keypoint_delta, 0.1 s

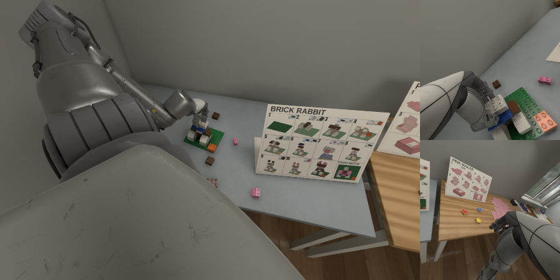R 658 411 -77, 0 100 0, 83 0 56, 104, tips 9 -10 133, 25 112 135, 7 113 135, -11 113 131. L -43 657 559, -1 100 2, -40 2 -91, 29, tips 14 -26 134, 26 -70 135, 6 -71 134, -11 -46 60. Base. Head 55 55. Camera 766, 0 82 57, 100 0 0

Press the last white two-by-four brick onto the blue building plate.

R500500500500500500500500500 L499501500499499496503499504t500500499i500499500m500500500r500500500
